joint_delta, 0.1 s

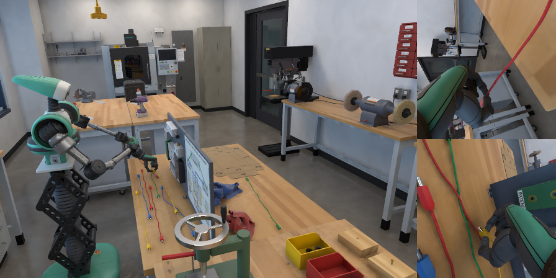R joints 36 11 -55 84 -1 -69 19, 542 -17 27, 21 -37 -90, 87 48 1, 3, tips 18 33 107, 19 57 111, 6 45 63, -10 42 56, -22 42 51. L joints 26 67 -53 110 4 -78 44, 441 434 58, -5 68 -73, -100 -9 -1, 0, tips 18 -36 106, 20 -51 107, 6 -44 66, -10 -42 58, -22 -41 53. Torso joints 382. Base. Camera 368 -1917 854, 27 91 -31, 95 -30 -4

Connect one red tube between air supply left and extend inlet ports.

R503492502487492496510497t501507496i502487492m500499500r500502499l500500500 Lt500496498i501503498m500500500r500500500l500500500 B500500500
